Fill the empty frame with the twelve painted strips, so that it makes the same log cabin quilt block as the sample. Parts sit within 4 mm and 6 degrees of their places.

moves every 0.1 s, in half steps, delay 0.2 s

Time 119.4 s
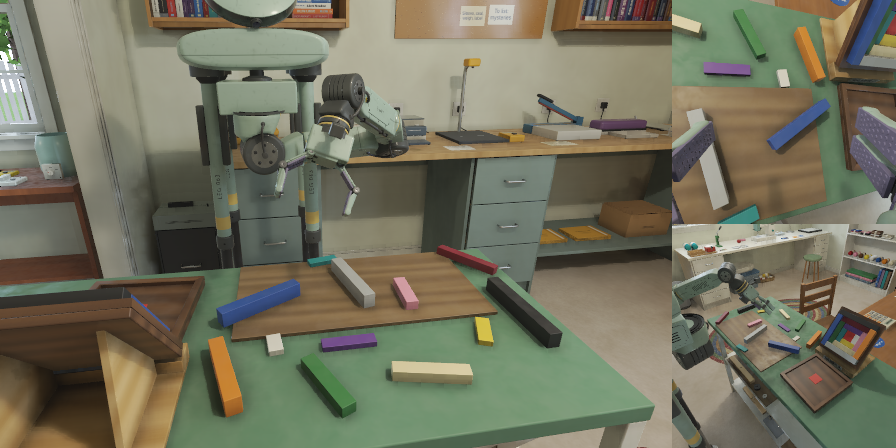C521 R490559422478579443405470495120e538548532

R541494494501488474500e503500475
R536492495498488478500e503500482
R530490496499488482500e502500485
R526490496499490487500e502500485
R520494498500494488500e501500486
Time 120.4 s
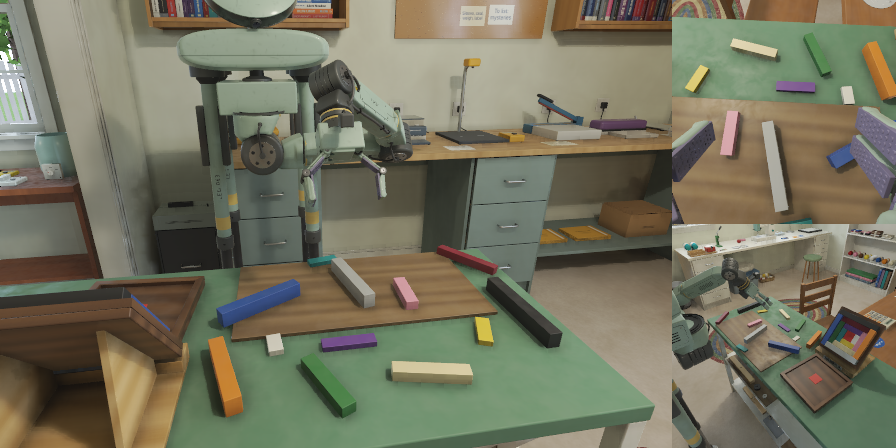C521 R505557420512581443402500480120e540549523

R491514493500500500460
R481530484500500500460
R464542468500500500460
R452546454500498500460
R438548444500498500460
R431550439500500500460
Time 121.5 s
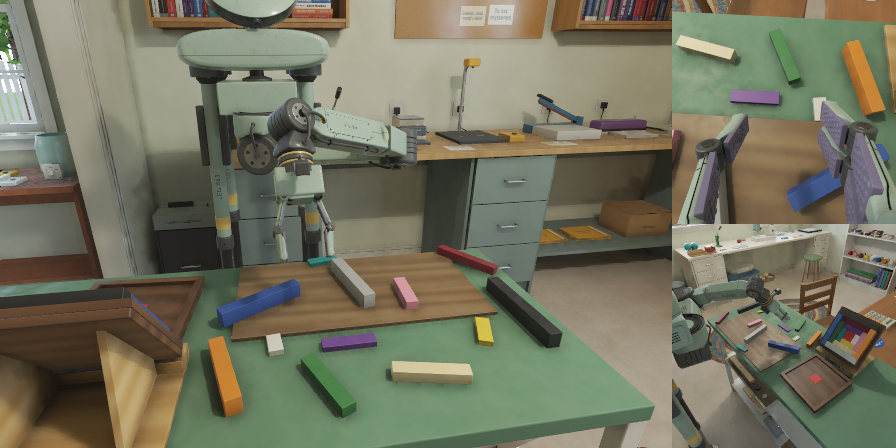C521 R485575401513582444402500478063e539548497

R457556463500500500500
R475548478
R487536489
R498518497
R499506498
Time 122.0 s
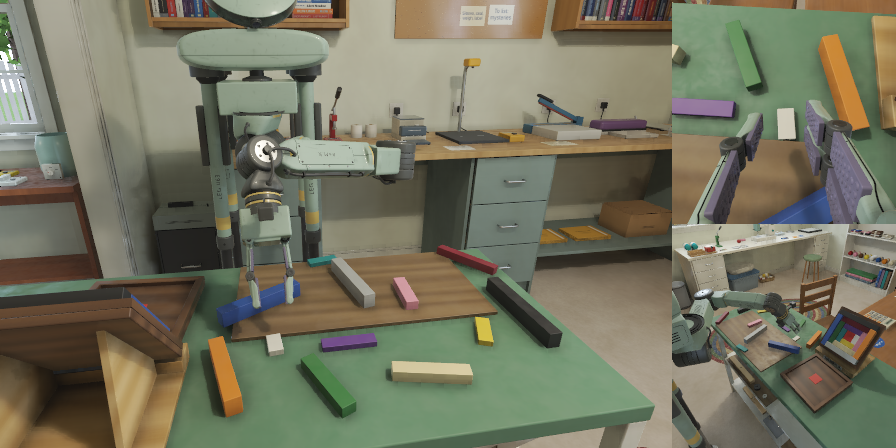C521 R472589390513582444402500478040e534552480

hold
hold
R502518496519498505500
R504538491538494510500
R502550485549492512500
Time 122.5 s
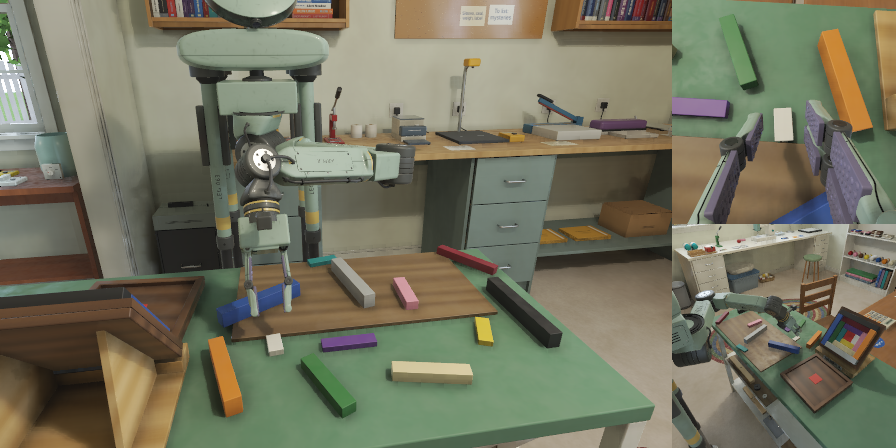C521 R472592389512582444402500478040e534553480

R502550485550494514500
R501540490541496510500
R501530495530496508479
R500516496516498504500
R502506496
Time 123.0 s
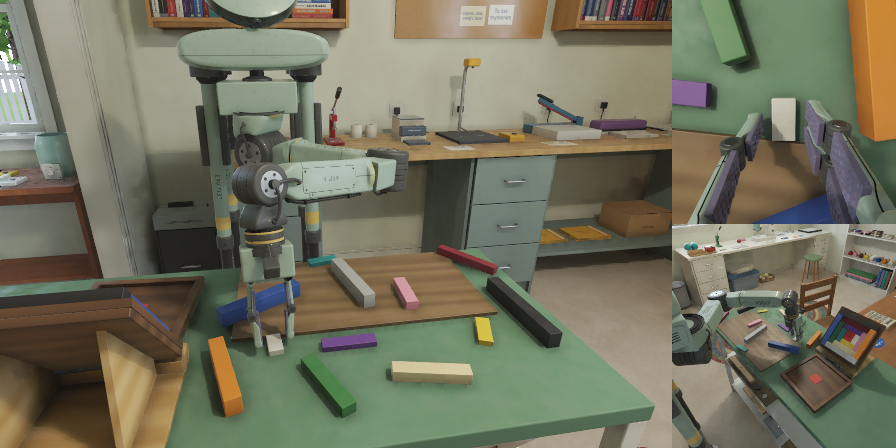C521 R473603386505598481404500473040e528554468

hold
hold
hold
R500478500
R500456500500500500494
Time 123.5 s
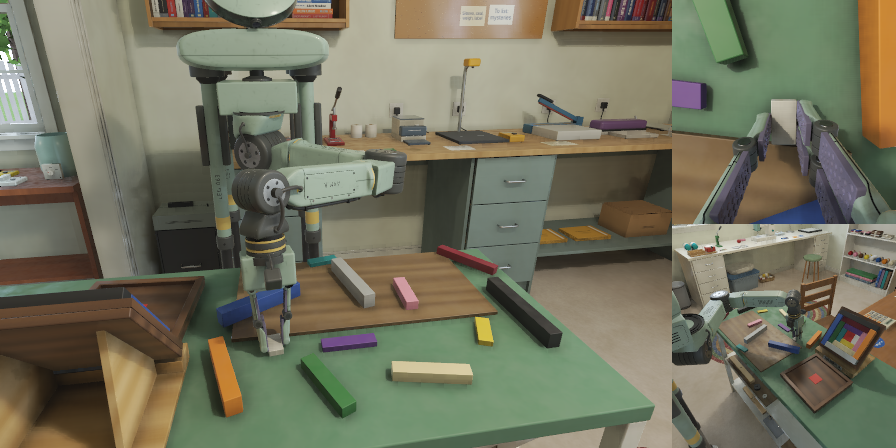C521 R473604386504599485404500473024e526554465

R500440500e498478497
R500440500
R500460500
R500486500
hold
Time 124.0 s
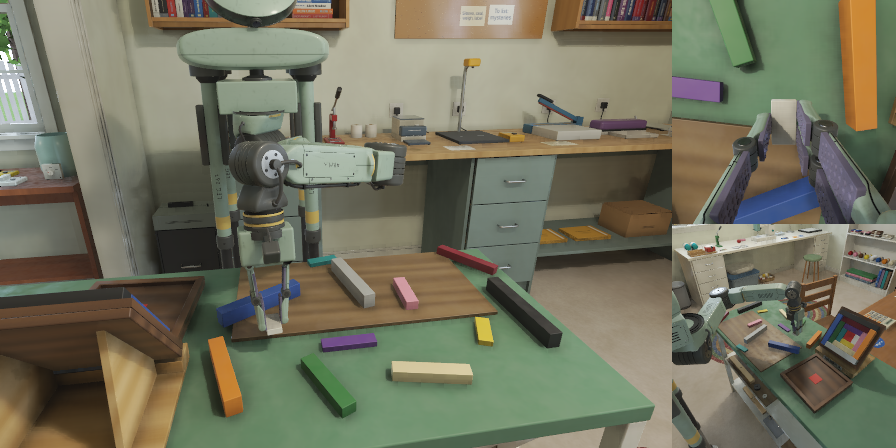C521 R473593386504599485404500473023e526550464

hold
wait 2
R484488505
R466476513500502500500
R436472525499506498500
R412480532500508500500
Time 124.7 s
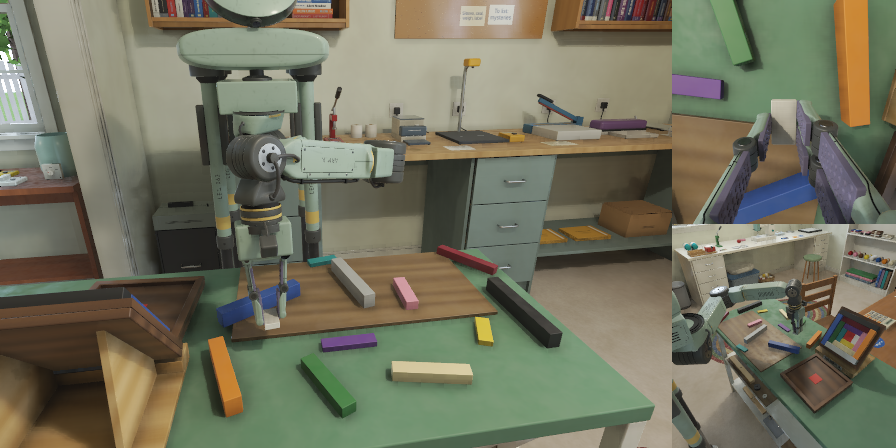C521 R471590386504599485404499473023e526548464

R391486540500510500500
R381492543500510500500
R376498546500510500500
R376504546501510502500e443498441
R378512545501512502500
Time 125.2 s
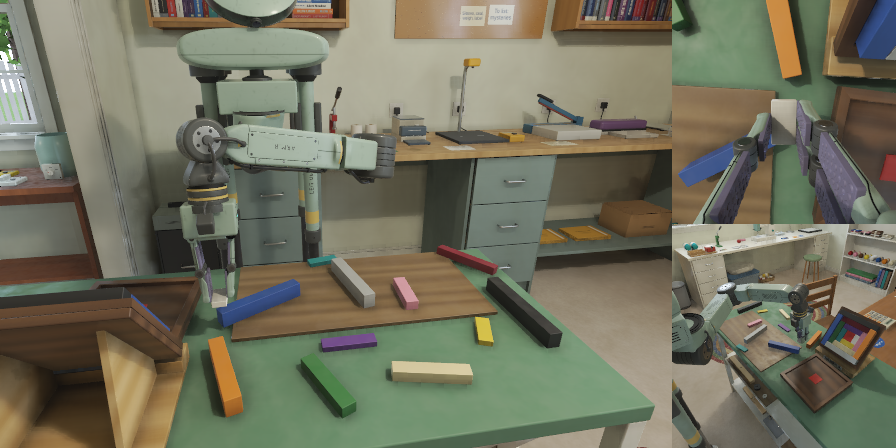C521 R446586396504599484402500480023e519544455

R382518545501512502500
R394524540500510500500
R413528534498508501500
R443532522
R469530511501502502500
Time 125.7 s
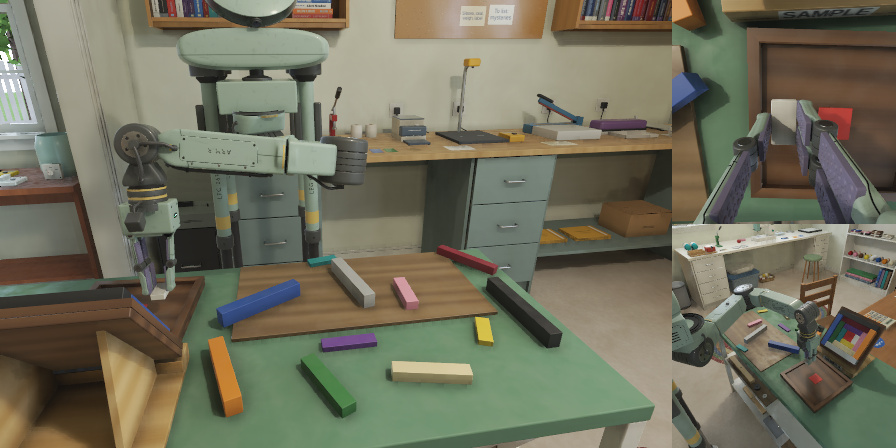C521 R416590407503599484401501489023e503543440

R487520505
hold
hold
hold
R502510499
R502520499
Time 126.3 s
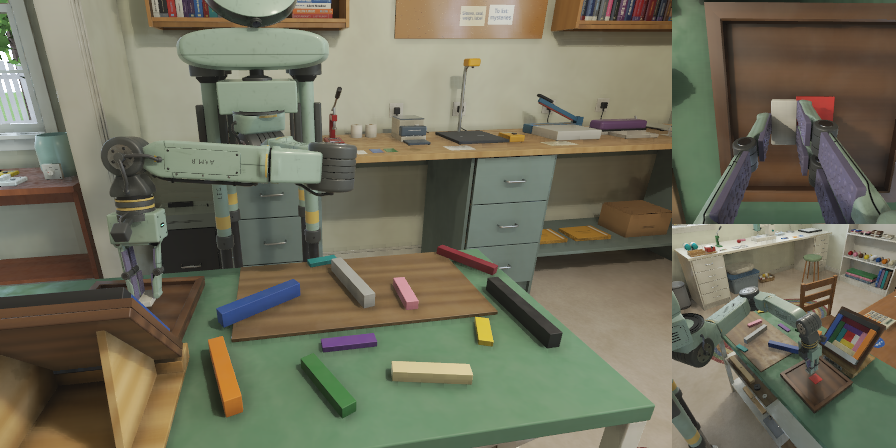C521 R410595409501599484400500491023e498544436

R500526500
R497522499
R497516499
R497512499
hold
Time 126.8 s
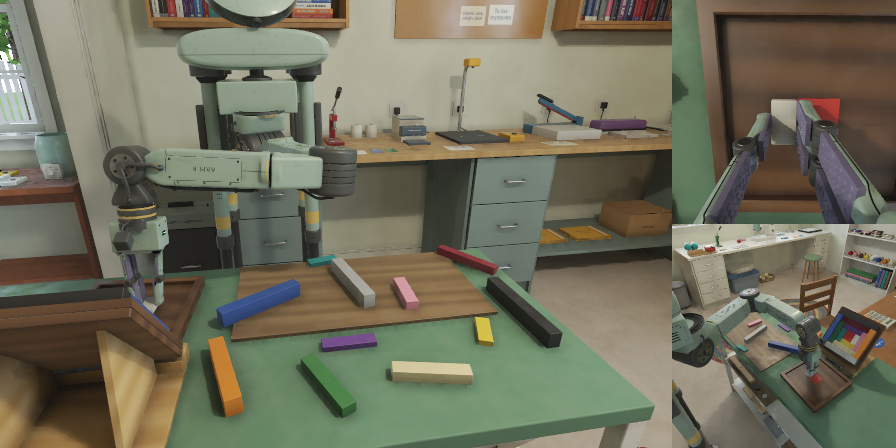C521 R410600409502599484400500491023e498547436

hold
hold
R500500500500500500515
R500500500500500500512
hold
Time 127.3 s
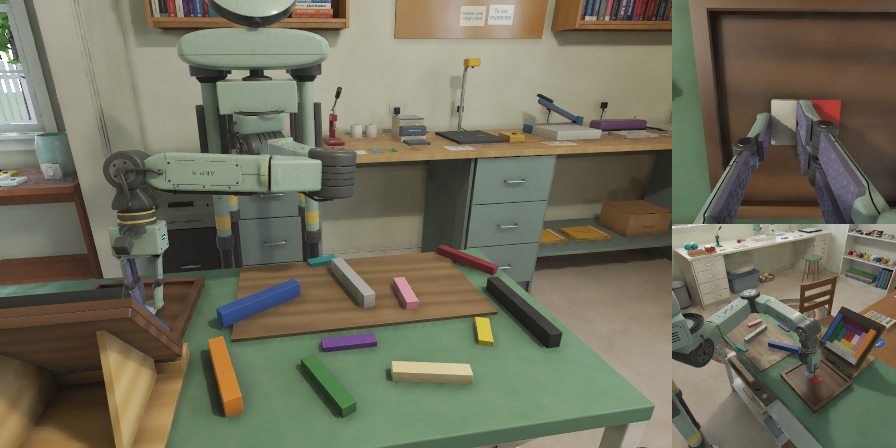C521 R410601409502599484400500491023e497547436

hold
hold
hold
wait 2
R500478500
R506456499498500501500
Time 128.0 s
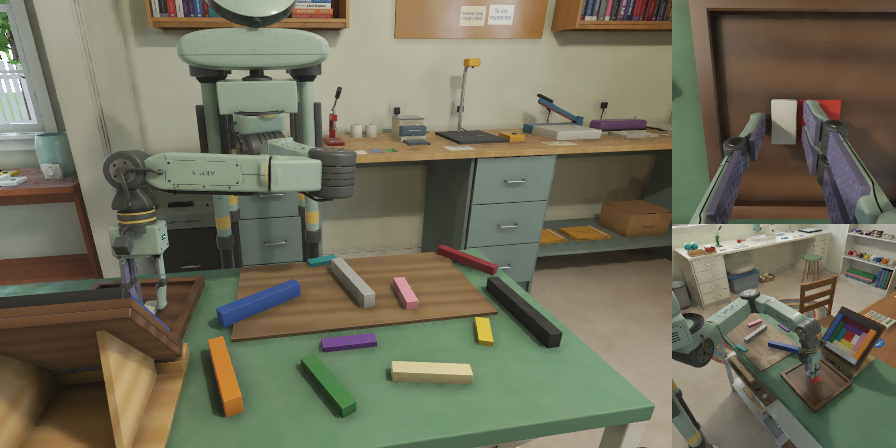C521 R410601409502599484400500491036e497547436

R535444496493502500500e528480520
R570448493487504498504
R605458488483506499500
R621472488481506500500
R627482487480506498500
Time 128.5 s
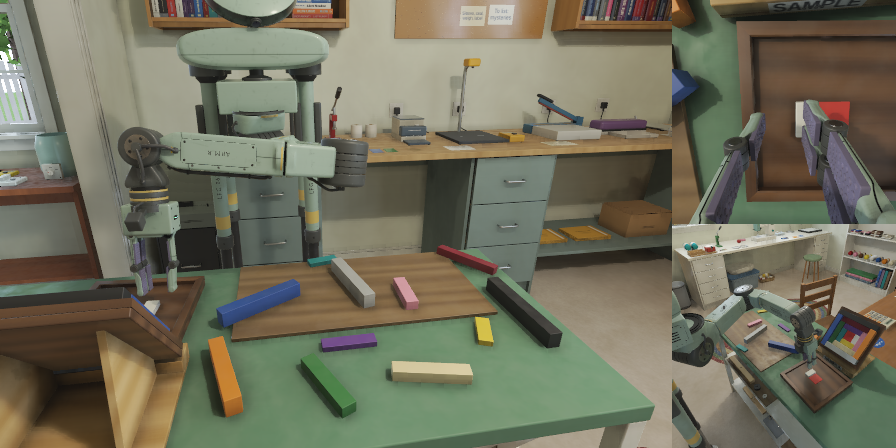C521 R420590408501597478400500493037e503543440

R627486487480506498500
R630490487481506500500
R630492487483506499500e574540624
R630494487483508499500
R628496488486508499500
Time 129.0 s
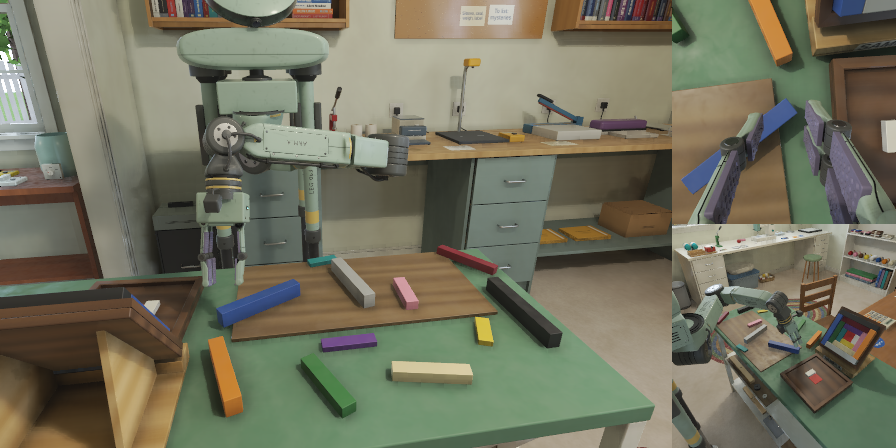C521 R453586405500592461400499498040e528546468

R632498486486506499500
R632498486486506499500
R628498488488506500500
R631500489488506500500
R628500488488508500500
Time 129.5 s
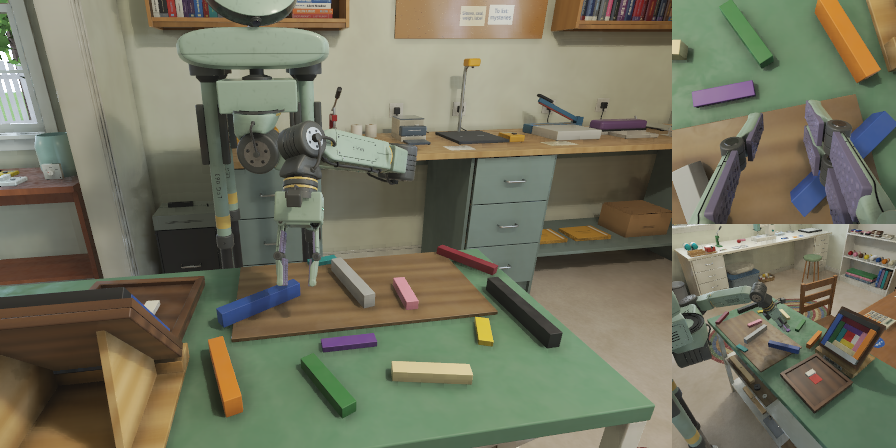C521 R486585401497586449400500505040e539557499

R628502488490508499500
R627504487491506501500e495532538
R630506487493506500500e495530526
R628506488493506500500
R628506488495506499500
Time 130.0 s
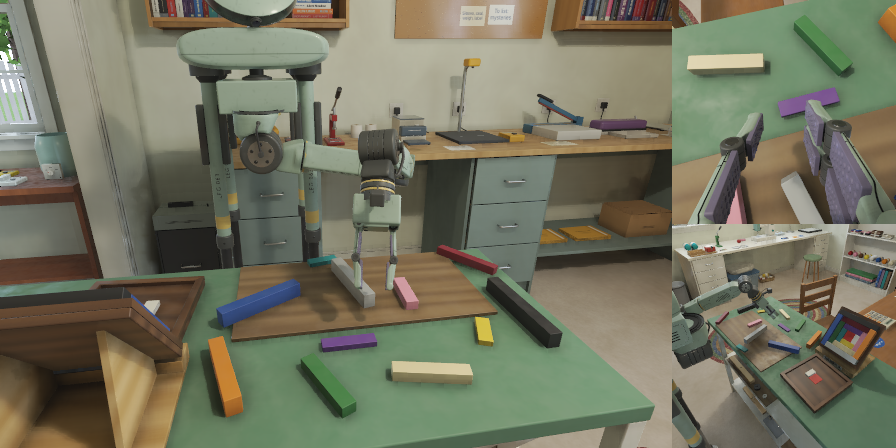C521 R519586399493582443401499511040e539566516

R631510489496506500500
R624512489496506500500
R613514490497506499500
R597514491499506498500
R568516492
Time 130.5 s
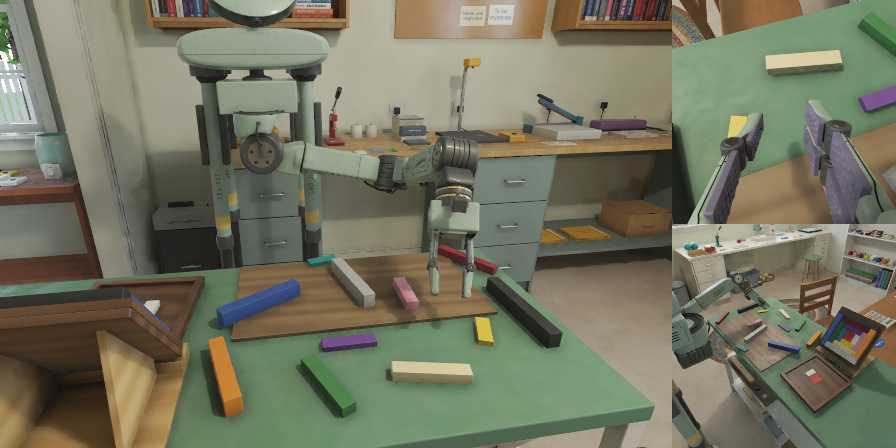C521 R552588396488579440402499518040e539569516

R544516495
R520512498499500498500
hold
hold
hold
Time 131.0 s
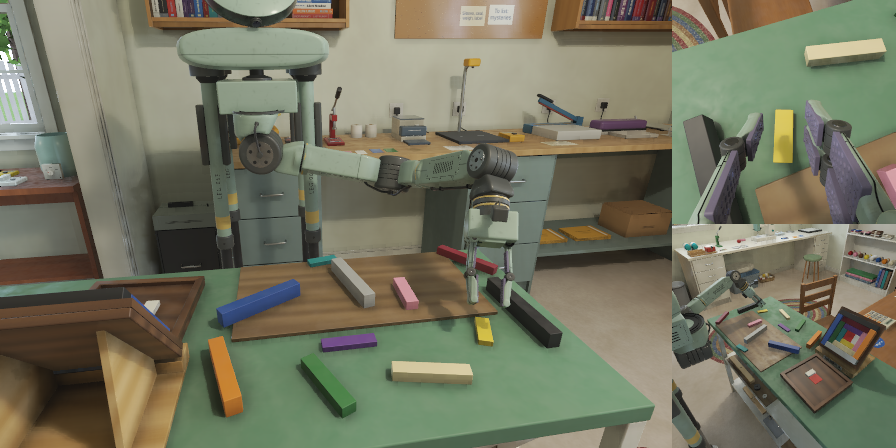C521 R565592395487579440402499520040e539569511

R499518494520500495500
R497538488543500490500
R494548483556502488500
R497550483556502488500
R498540489547500488500
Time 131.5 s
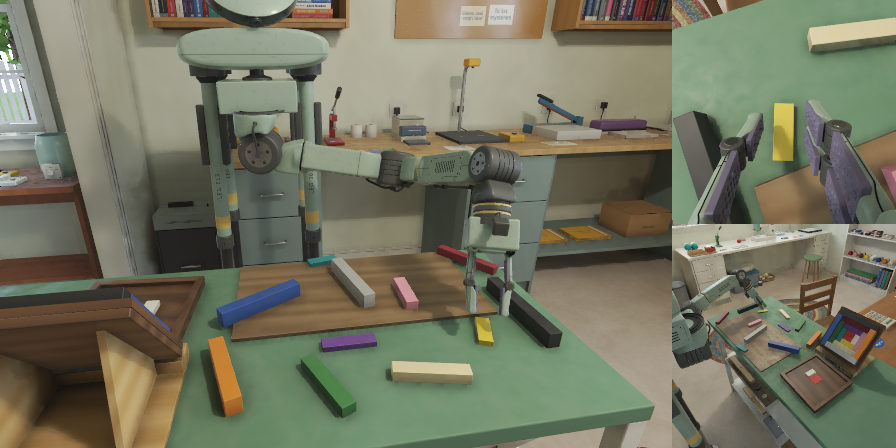C521 R565597393490589456402500521040e539564505

R498528492534500491480
R500514496519500496500
R500506496
hold
hold
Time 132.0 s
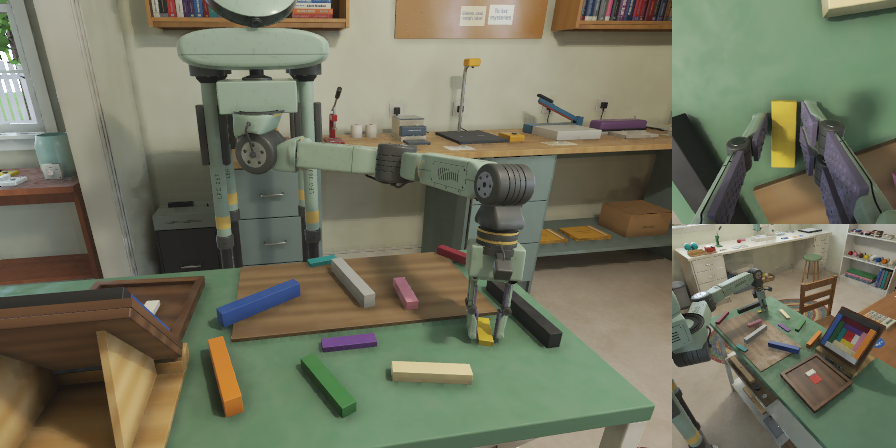C521 R565604391496599485402499521028e536554485

hold
R500478500500500500494
R500456500
R500438500
R500442500
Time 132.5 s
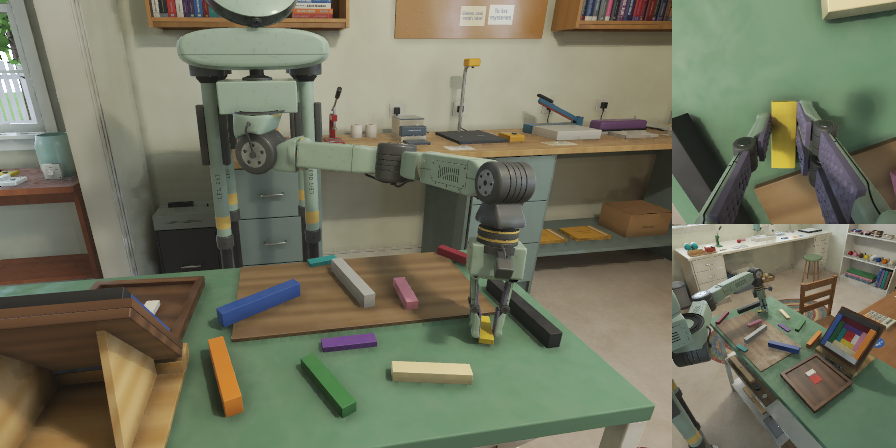C521 R565602391496599485402499521024e536554484

R500462500
R499484498
hold
hold
hold
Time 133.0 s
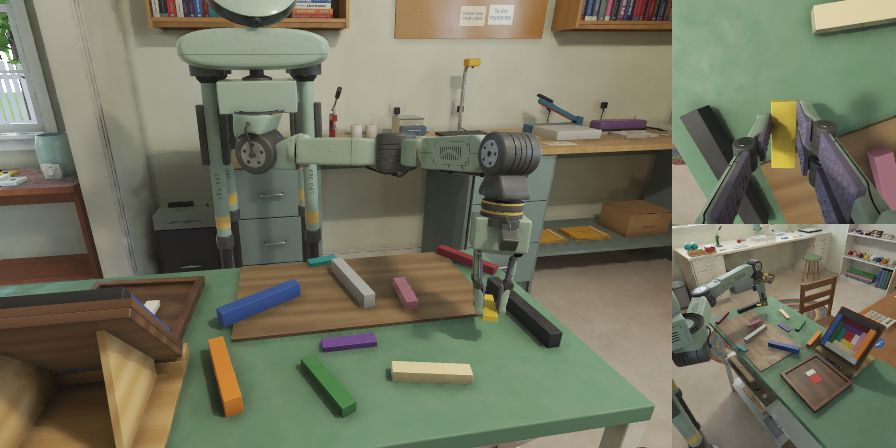C521 R564592391496599485402499521023e535548483

hold
R480492502500504500500
R458484504500508500500
R428480504499516498500
R404484504500522500500e507506519
R382488505501526502500e505510516
